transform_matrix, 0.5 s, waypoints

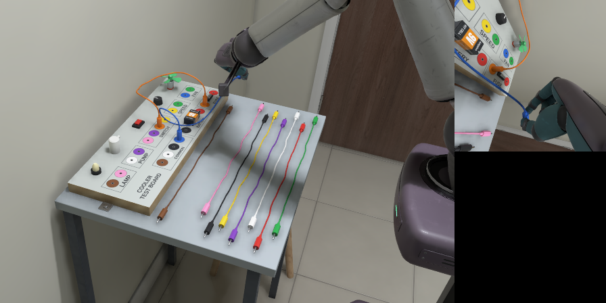R 571 -263 946, -22 -64 -74, 94 -34 2, 1, tips 15 34 124, 16 56 125, 7 44 66, -10 41 58, -22 41 53. Base. Camera 288 787 1534, 22 -76 -61, -94 -32 7
matrix: 0.267 0.939 -0.219 0.571 0.686 -0.345 -0.640 -0.263 -0.677 0.020 -0.736 0.946; gripper: 0.001; thumb: 0.015 0.034 0.124; index: 0.016 0.056 0.125; middle: 0.007 0.044 0.066; ring: -0.010 0.041 0.058; little: -0.022 0.041 0.053
base: 0.000 0.000 0.000

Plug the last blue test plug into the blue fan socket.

matrix: 0.716 0.694 -0.079 0.633 0.688 -0.720 -0.086 -0.264 -0.117 0.007 -0.993 0.981; gripper: 0.000; thumb: 0.016 0.042 0.122; index: 0.017 0.050 0.123; middle: 0.007 0.045 0.065; ring: -0.010 0.043 0.057; little: -0.022 0.042 0.052
